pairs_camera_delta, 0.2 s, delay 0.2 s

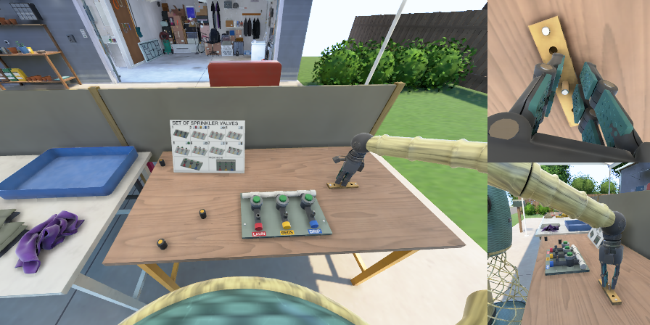R 513 92 849, 0 76 65, 52 -56 65, 23. Base. Head 0 41. Camera 665, 0 -76 -65

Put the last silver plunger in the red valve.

position x=+0 y=-2 z=-1 rotation rx=-0.4 ry=+0.0 rz=+0.0 grip=-16 | base forward=+0 left=+0 turn_left=+0.0
